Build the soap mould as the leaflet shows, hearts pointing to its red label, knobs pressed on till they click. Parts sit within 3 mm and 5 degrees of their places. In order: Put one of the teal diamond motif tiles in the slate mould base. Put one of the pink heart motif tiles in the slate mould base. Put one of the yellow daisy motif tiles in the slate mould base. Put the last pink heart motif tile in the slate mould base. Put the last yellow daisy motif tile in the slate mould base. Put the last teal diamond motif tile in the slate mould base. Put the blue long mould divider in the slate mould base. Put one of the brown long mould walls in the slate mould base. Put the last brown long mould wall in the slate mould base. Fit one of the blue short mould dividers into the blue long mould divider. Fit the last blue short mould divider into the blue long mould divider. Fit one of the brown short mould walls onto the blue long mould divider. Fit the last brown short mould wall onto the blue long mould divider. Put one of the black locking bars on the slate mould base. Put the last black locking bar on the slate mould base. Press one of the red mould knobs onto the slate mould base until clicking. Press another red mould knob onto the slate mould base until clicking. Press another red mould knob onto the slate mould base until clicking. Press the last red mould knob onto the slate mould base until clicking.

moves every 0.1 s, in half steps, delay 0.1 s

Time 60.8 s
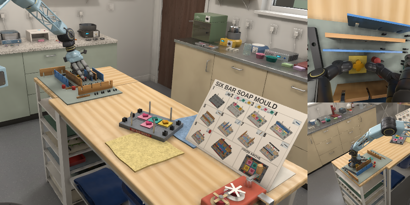C524 R386663720526596503559486421032t500472657i530625657m500527660r470625657e322525640

Rt500503501m500498500
Rt500506501m500495500
Rm500495500
Rt500499500m500495500
Rt500500499m500497498
Rt500501498i500496504m500495497r500496504
R500500500i500494505r500493506
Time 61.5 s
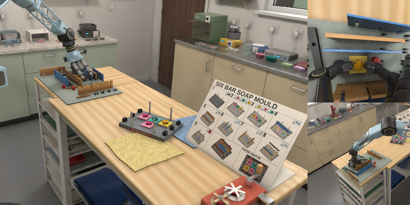C524 R386662720526596503559486421025t500474658i530625657m500523660r470625657e322525640

R500490500t500503499i500493506r500493506
R500478500t500504499m500495499
R500464500i500493505m500495498r500495504
R499454498t500504498i500492506m500494498r500492506
R500450500i500492506m500495498r500492506
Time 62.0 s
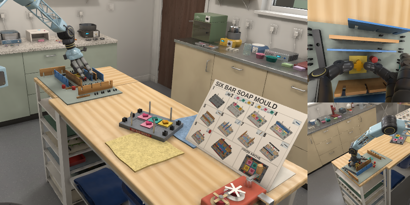C524 R386657720526596503559486421025t500475658i530615664m500523660r470616664e321522639

R500450500i500492505r500493505
R500458500i500493505r500495503
R500468500t500503499i500494503
R500482500i500495503r500497502
Ri500498501r500496502
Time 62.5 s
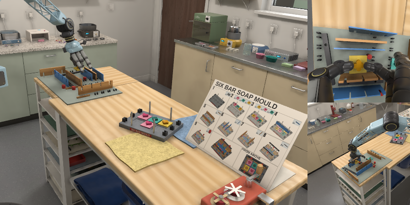C524 R386647720526596503559486421025t500475658i530604672m500523660r470607670e320515636

Ri500496502r500496502
hold
R501494497i500497501r500496502
R507472491i500497501r500496502
R516448478
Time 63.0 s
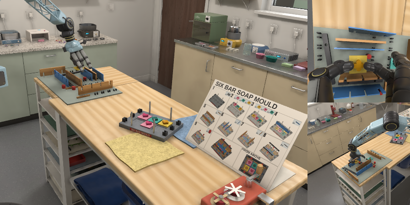C524 R386646720526596503559486421024t500475658i530600674m500523660r470602673e320515636

R535438448500498500500i500498501m500494497r500497501
R556448417500496500500
R570466397498494501500r500498501
R576482389498494501500t500504498i500498501m500493497r500498501
R577494386498494501500t500505498m500491496r500498501
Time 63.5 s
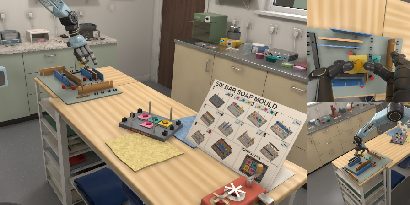C524 R399634701526596504562486423024t500475658i530597675m500522660r470598675e325498627

R576498385497494499500i500498501m500490496r500498501
R576498385497494499500t500506497m500489495
R574498385499494498500t500507497m500488494
R576500385500494500500i500499500r500499500e571458450
R576500385498492501500e576462446
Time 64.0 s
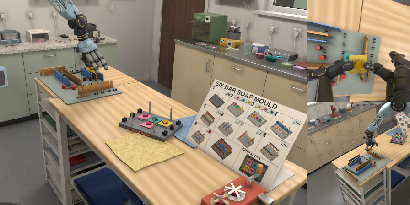C524 R419633671527596506567485427024t500475658i530596676m500522660r470596676e339485616

R578498384497492499500r500499500e576468444
R574500385497494499500e573472443
R574498385500494500500e575474440
R577500386500494500500e575478436
R574500390498494501500e571482437
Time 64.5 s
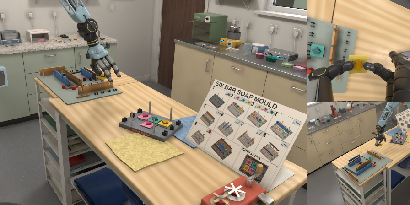C524 R440633641528596507571484432024t500475658i530595676m500522660r470594676e359477601

R571498393498494501500e567486437
R571498393500494500500e561488438
R573500388500494500500e558494442
R576500385499494498500e556496442
R576500385499492498500e556498442
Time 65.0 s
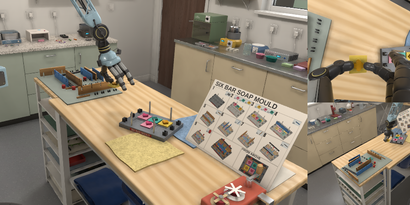C524 R459633612528596508575483436024t500475658i530595676m500522660r470594676e377473585

R576500385499492498500e554502443
R575500387499492498500e551506446
R572500390500494500500e549510451
R569502393500494500500e550512449
R563510402e552514442
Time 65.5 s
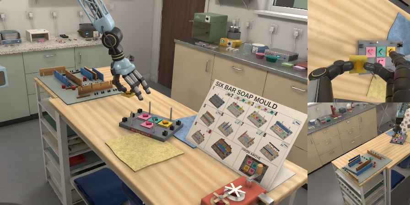C524 R479633583528596509579483441024t500475658i530595676m500522660r470594676e391474570

R557516415499498498500e551518440
R542520437499498498500e542518451
R525522462e534516469
R511518482e520512485
Rt500505498m500492496e508504493
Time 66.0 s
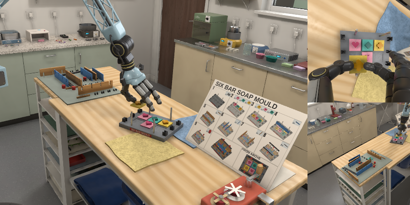C524 R491638566528595509580482443024t500475658i530595676m500522660r470594676e403479558

Rt500503498m500495497
Ri500501500r500502500
Ri500502499r500502499
R498514501r500502499
R497534503501498502500
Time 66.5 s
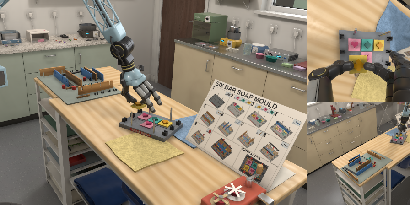C524 R491639566529595509580481443025t500475658i530596676m500523660r470596676e404479557

R497552503
R499560503
R499560498
R500558500t500504498m500493497
R499546498i500499501m500492497r500499501
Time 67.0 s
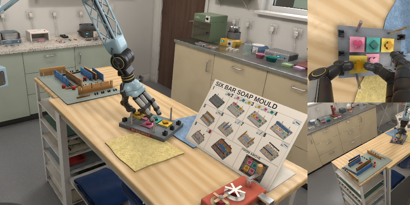C524 R491653566528596509581482444025t500475658i530597675m500523660r470597675e412487554

R498530501t500505498m500491496
R498516501t500506497m500490495r500498501
R500512500t500504498i500498501m500493497
R502510499t500503499i500499500m500494498
Ri500501499r500501499
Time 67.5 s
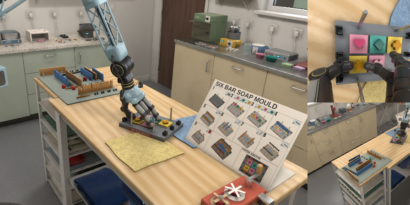C524 R491660566528596510581482444025t500475658i530595676m500523660r470595676e417493552

Rm500494498
Rt500504498i500501500m500493497r500501500
R500500500t500505498m500491496
Ri500499501r500499501
Ri500498501
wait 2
Rt500503499m500495498
Rt500501500i500501500m500499500
Rt500499500m500501500
hold
Rt500498500m500502500
Rt500498500
R500490500t500498500
R500466500t500498500
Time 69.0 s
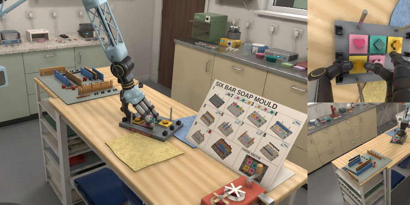C524 R491660566528596510581482444027t500473658i530596676m500524660r470595676e417493552

R500432500t500499500i500509495m500501500r500510495
R500398500i500516491r500517491
R494392508i500517490r500523486
R481414526498498501500i500516489r500519487
R465446552499492503500i500513490
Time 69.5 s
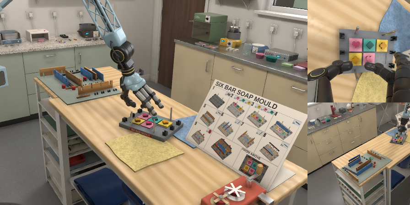C524 R490641566528595510581482444030t500472657i530609669m500525660r470611668e406481556

R444472583499482504500i500511491r500507494
R429486601498472505500r500504496
R424492609497466503500
R422498612498464505500r500503497
R425500608499464504500t500501500i500501499r500505496
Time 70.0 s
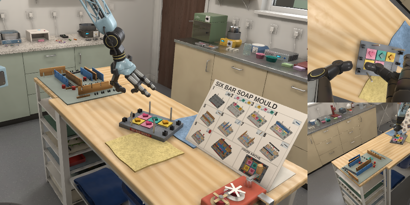C524 R475633588524596514590483460030t500472658i530624658m500525660r470621660e393473565

R424500609499464504500
R424500609498464505500r500503497
R422500612498464505500
R424500611498464505500
R425500608498464505500
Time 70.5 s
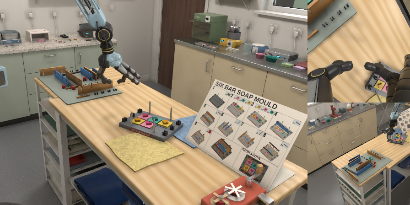C524 R455633617515597518599486492030t500473657i530624657m500525660r470625657e384472575

R425500608498464505500
R424500611499464504500
R424500611499464503500
R425500608497464503500
R424502611497464503500
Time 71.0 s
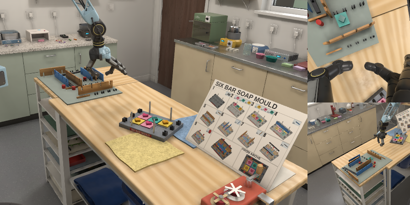C524 R434633645506598519596490525029t500473657i530624657m500525660r470625657e376475587

R425510608496464501500
R428522603496466501500
R436538590496472501500
R452554568499480503500
R470558542501488502500
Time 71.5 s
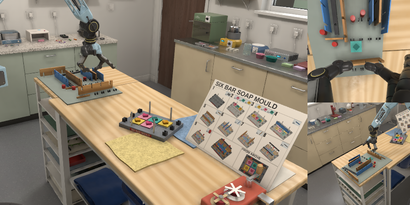C524 R415637673499599515584493554029t500473657i530624657m500525660r470625657e369483602

R488548519
R496532506
R499514498502500499500
hold
R500498500
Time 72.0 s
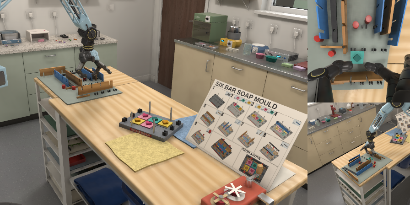C524 R411648679497599515581494559029t500473657i530624657m500525660r470625657e371491608

hold
hold
R501520497t500498501m500501500
R501542497m500502500
R502558499t500498500
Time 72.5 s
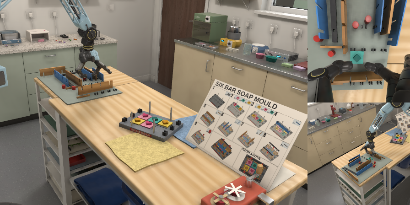C524 R411649678497599515581493559030t500473658i530624657m500525660r470625657e372492609

R500556500
R500546500
R500532500
R500518500
hold
